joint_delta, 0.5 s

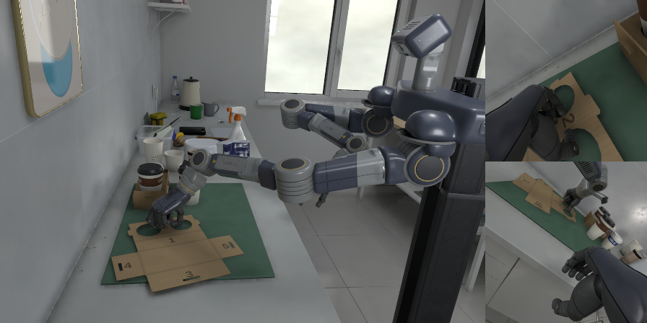R joints 15 86 -118 143 24 -101 119, 297 -50 61, 16 4 -99, 96 22 17, 47, tips 15 16 124, 21 78 125, 4 77 125, -12 78 122, -27 80 109. L joints 2 78 -85 32 44 -66 70, 733 126 9, 1 1 -100, -86 -51 -1, 14, tips 17 -25 107, 17 -65 108, 6 -44 69, -10 -40 61, -21 -40 55. Torso joints 546. Base. Camera 437 1084 584, 8 -94 -33, -99 -10 6

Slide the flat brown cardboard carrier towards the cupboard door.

R499500500500500499500499t500500500i500500501m500500500r500500500l500500500 L569487490675482477496496t500499499i501505498m500500498r500498498l500499499 B500500500
